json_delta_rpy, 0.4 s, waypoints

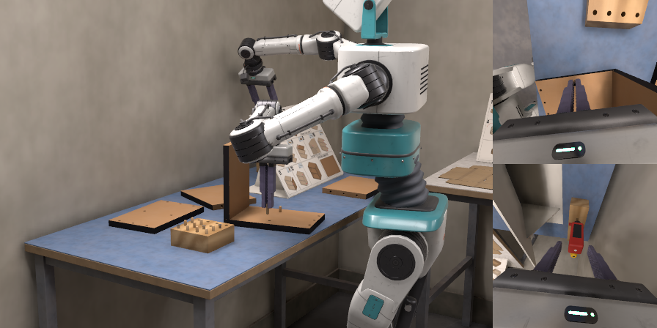R 562 -567 246, -12 -49 -86, 97 -24 0, 66. L 330 128 76, 0 1 -100, 100 -2 0, 6. Base. Camera -289 1996 605, 34 -92 -21, -94 -34 0

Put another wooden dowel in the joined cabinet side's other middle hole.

{"right": {"position": {"x": -0.4, "y": 0.1, "z": 0.2}, "rotation": {"roll": 0.0, "pitch": -0.1, "yaw": 0.0}}, "left": {"position": {"x": 2.6, "y": -24.4, "z": -17.3}, "rotation": {"roll": -0.3, "pitch": -0.2, "yaw": 0.0}, "grip": 0.00}, "base": {"forward": -0.1, "left": 0.0, "turn_left": 0.0}}
